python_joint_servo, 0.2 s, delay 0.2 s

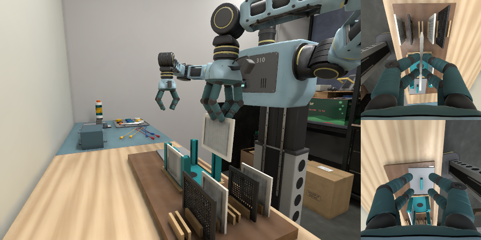R joints 100 84 -91 131 -83 96 58, 352 -299 1088, 0 0 -100, -98 18 1, 30, tips 19 -23 131, 19 23 131, -19 23 131, -19 -23 131. L joints 118 47 -109 116 -75 82 57, 426 156 1107, 6 0 -100, 99 -14 6, 0, tips 19 9 130, 19 -7 131, -19 -8 131, -19 8 131. Torso joints 774. Base. Camera 743 501 1174, -49 -85 -17, -87 50 0
right.servo_j([1.748, 1.462, -1.583, 2.293, -1.443, 1.679, 1.017])
right.gripper.move(0.030)
right.move_thumb(0.019, -0.023, 0.131)
right.move_index(0.019, 0.023, 0.131)
right.move_middle(-0.019, 0.023, 0.131)
right.move_ring(-0.019, -0.023, 0.131)
left.servo_j([2.067, 0.827, -1.908, 2.026, -1.311, 1.434, 0.996])
left.gripper.move(0.000)
left.move_thumb(0.019, 0.009, 0.130)
left.move_index(0.019, -0.007, 0.131)
left.move_middle(-0.019, -0.008, 0.131)
left.move_ring(-0.019, 0.008, 0.131)
torso.move(0.774)
base.move(0.000, 0.000, 0.000)

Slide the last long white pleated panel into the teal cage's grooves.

right.servo_j([1.746, 1.464, -1.584, 2.295, -1.444, 1.677, 1.016])
left.servo_j([2.062, 0.530, -1.844, 2.033, -1.211, 1.373, 1.302])
left.move_thumb(0.019, -0.004, 0.124)
left.move_index(0.019, 0.014, 0.118)
left.move_middle(-0.019, 0.013, 0.119)
left.move_ring(-0.019, -0.013, 0.119)
